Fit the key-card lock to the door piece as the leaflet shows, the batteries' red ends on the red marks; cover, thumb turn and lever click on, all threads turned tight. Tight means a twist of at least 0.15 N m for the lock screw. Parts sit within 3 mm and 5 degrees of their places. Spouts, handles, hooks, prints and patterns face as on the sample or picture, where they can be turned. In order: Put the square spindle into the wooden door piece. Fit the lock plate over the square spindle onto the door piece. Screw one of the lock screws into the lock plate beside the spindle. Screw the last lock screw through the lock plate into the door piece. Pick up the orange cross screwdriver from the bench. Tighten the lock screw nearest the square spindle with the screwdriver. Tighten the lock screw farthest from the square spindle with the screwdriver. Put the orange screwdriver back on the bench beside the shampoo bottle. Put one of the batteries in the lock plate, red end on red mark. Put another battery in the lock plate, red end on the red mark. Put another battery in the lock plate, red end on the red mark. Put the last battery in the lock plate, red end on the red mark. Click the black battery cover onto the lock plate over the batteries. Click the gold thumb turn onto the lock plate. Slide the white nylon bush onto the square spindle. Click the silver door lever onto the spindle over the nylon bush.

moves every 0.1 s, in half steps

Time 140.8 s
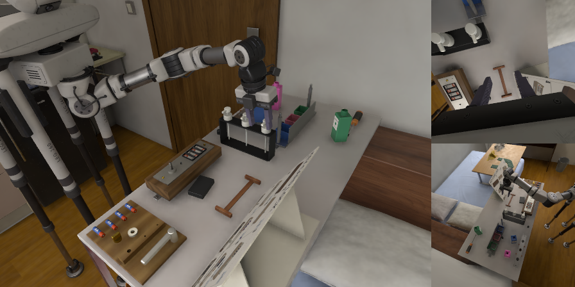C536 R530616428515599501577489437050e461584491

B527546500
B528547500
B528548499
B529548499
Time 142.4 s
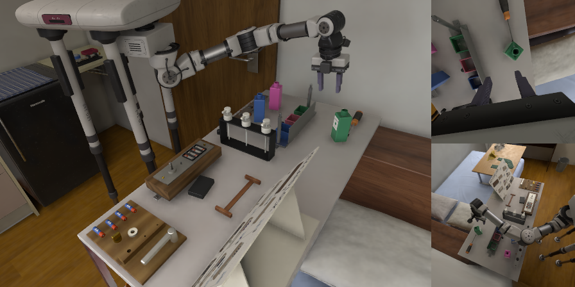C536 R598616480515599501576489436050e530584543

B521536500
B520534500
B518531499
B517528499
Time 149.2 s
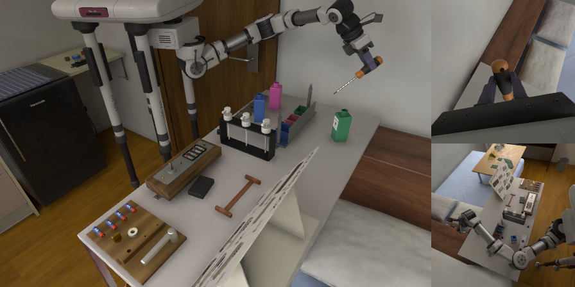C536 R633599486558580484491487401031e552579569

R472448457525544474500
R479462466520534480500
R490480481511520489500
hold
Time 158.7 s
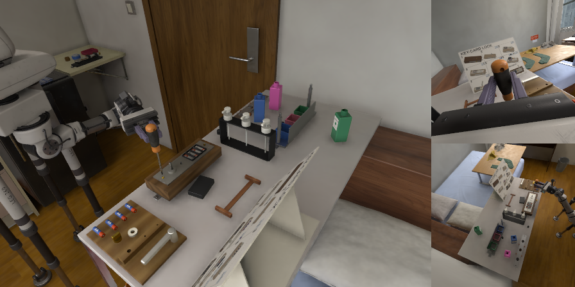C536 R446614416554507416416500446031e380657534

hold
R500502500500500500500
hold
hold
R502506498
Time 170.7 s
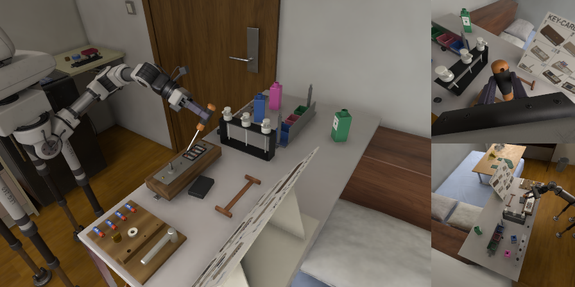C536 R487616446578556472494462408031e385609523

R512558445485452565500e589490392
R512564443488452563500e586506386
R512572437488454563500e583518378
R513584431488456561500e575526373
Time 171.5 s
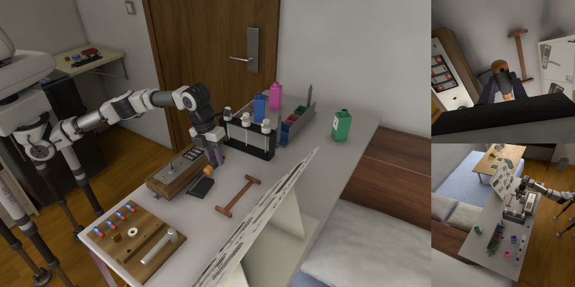C536 R492645419516598491577482439031e413616475

R504520484497490514500
hold
hold
hold
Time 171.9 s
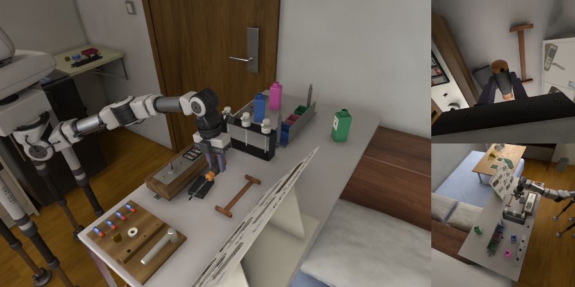C536 R493648417511599490580486442031e414617469

R500498500
R500492500e498486500
R500480500e498474500
R500464500e498462500
R498454500e500456498
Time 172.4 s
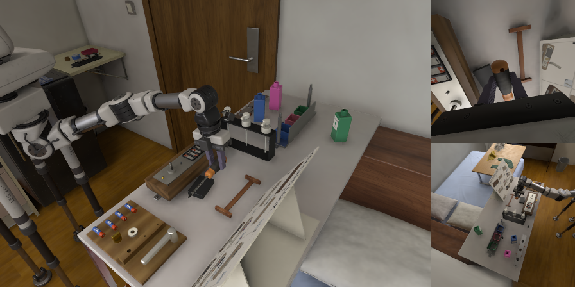C536 R493644417511599490580485442031e413613469

R500450500e499454494
R500456500e500458496
R500458500e500460498
R500462500e502462500
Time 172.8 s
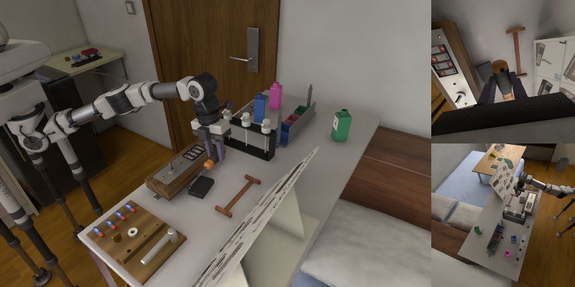C536 R493636417511599490580486442031e413604468

R500458500e500460500
R500460500e500460500
R500462500e500460500
R500462500e500462500
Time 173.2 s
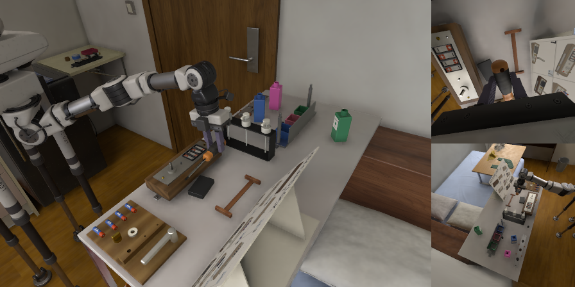C536 R493627417511599490580485442031e413596468

R500460500e500460500
R500460500e500460500
R500460500e500460500
R500460500e500460500
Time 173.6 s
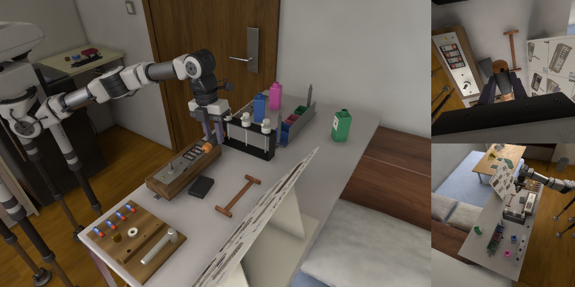C536 R493619417511599490580485442031e413588468

R500462500e502462502
R500470500e501464506
R500482500e501476506
hold
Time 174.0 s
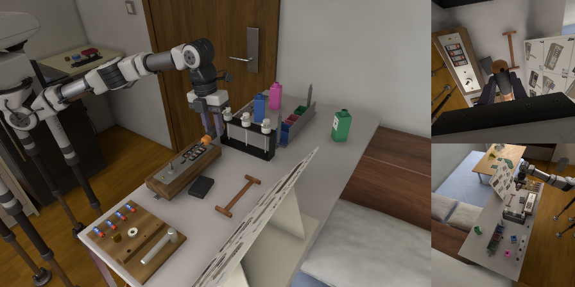C536 R493613417511599490580485442031e413581469

R500500500
hold
hold
hold
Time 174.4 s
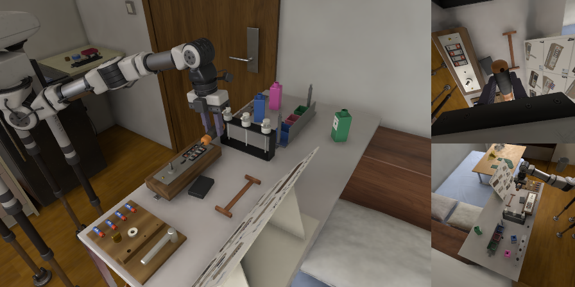C536 R493613417511599490580485442031e413581469

hold
B501502500
B504505500
B507509500
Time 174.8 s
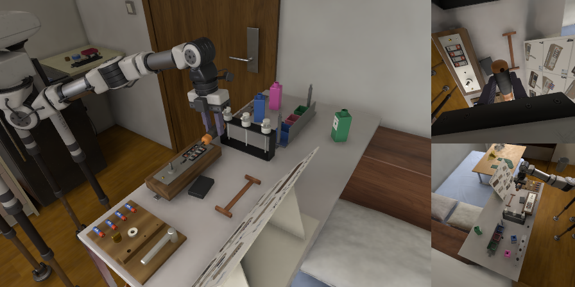C536 R493613418511599490580485442031e414581470

B510512500
B512516500
B514520500
B516523499
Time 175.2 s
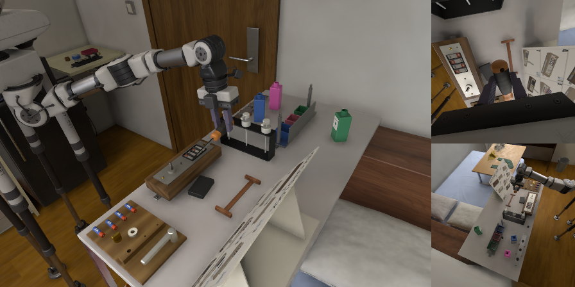C536 R500613421511599490580485442031e420581474

B519526499
B522529499
B524532500
B525534500
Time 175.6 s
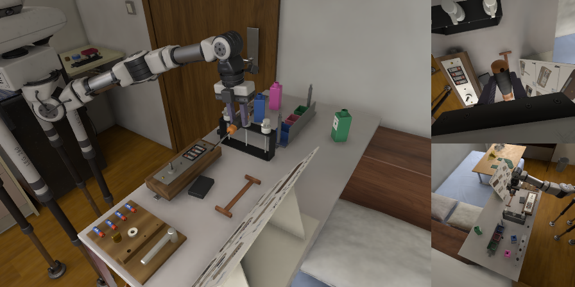C536 R514613430511599490580485442031e432581481

B527536500
B529539499
B531542499
B532544499
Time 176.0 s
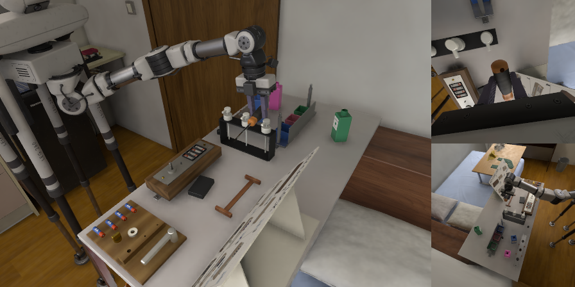C536 R530613439511599490580485442031e449581490

B533545500
B534546500
B535547499
B536548499
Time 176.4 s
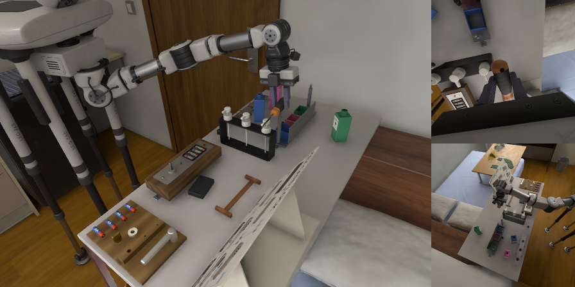C536 R550613451511599490580485442031e468581502

B536549499
B537549500
B537549499
B536549499
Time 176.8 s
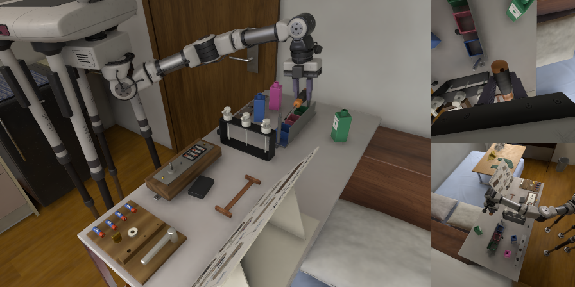C536 R568613462511599490580485442031e489581514

B536549499
B535548500
B535547500
B534545499
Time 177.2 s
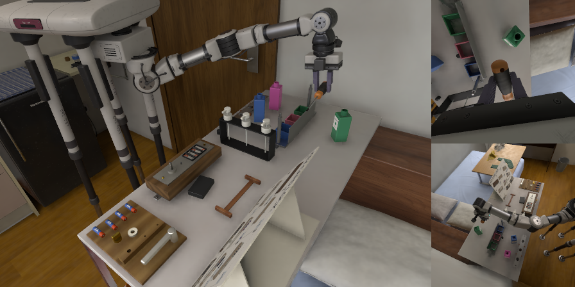C536 R591613475511599490580486442031e509581527

B533544499
B531542499
B529540500
B528538499
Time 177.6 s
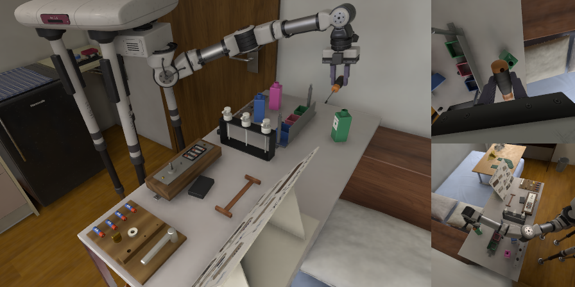C536 R609613486511599490580486442031e528581537

B527536499
B525533499
B522530500
B520527500
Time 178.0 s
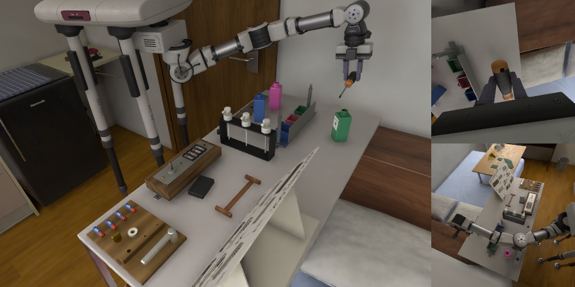C536 R622613493511599490580486441031e542581545

B518524500
B516521500
B513518500
B510514500
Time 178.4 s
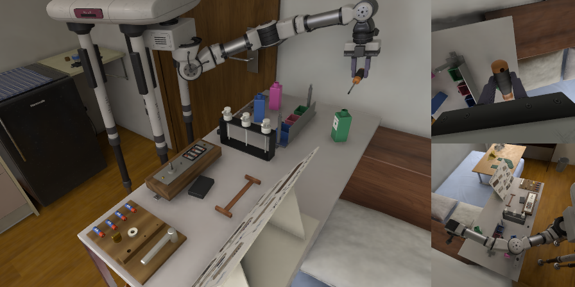C536 R631613498511599490580486441031e552581551

B508511500
B505507500
hold
hold
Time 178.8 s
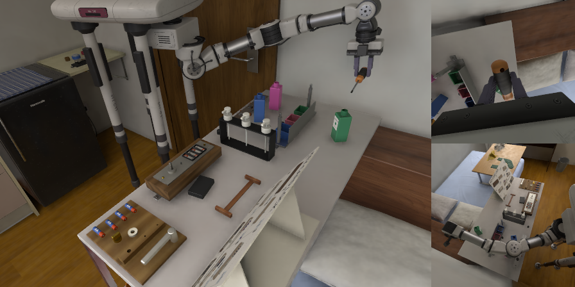C536 R634613500511599490580486441031e555581553

hold
hold
hold
hold
